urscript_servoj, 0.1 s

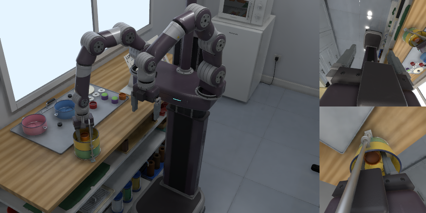R joints 19 43 36 89 -1 12 107, 402 -306 86, 0 0 -100, -81 58 0, 52. L joints -21 9 19 97 0 55 21, 410 57 387, 0 0 -100, 0 -100 0, 94. Torso joints 883. Base. Camera 1352 652 1174, -72 -41 -56, -51 86 4
servoj([0.3286, 0.7517, 0.6275, 1.5578, -0.0104, 0.2056, 1.8724]) # right
rq_move(113) # right
servoj([-0.3594, 0.1609, 0.3236, 1.6942, -0.0005, 0.9636, 0.3597]) # left
rq_move(0) # left
set_torso([0.883])
set_base([0.000, 0.000, 0.0000])

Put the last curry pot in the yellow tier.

servoj([0.3276, 0.7045, 0.6207, 1.5884, -0.0086, 0.2286, 1.8718]) # right
servoj([-0.3595, 0.1595, 0.3240, 1.6956, -0.0005, 0.9629, 0.3597]) # left
